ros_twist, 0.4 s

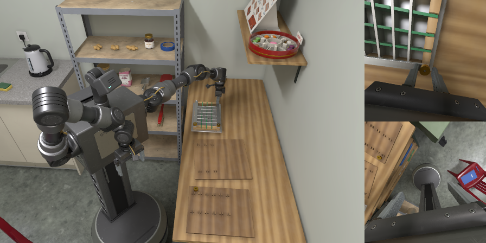R 289 -40 331, 0 0 -100, 0 -100 0, 110. L 31 898 62, 0 0 -100, -60 80 0, 33. Base. Camera 1005 -411 1268, -54 52 -66, 70 72 -1

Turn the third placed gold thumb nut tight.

right_twist: {linear: {x: 0.000, y: 0.000, z: 0.000}, angular: {x: 0.00, y: 0.00, z: 0.00}}
right_gripper: {position: 0.110}
left_twist: {linear: {x: 0.001, y: 0.000, z: 0.001}, angular: {x: 0.00, y: 0.00, z: -1.61}}
left_gripper: {position: 0.000}
cmd_vel: {linear: {x: 0.000, y: 0.000}, angular: {z: 0.000}}
